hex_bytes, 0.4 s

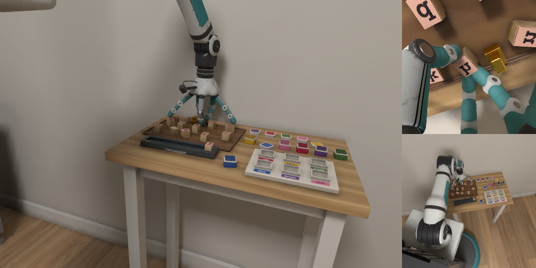R 21 298 939, 0 100 -1, 19 1 98, 18, tips 0 -27 148, 112 -36 129, 6 10 147, -7 10 147, -112 -36 129. Base. Camera 328, 2 36 93, 100 -4 0

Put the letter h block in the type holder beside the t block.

7BF6845C37FA7F3841FAD800800800800800800800800800800800800800800800800800800
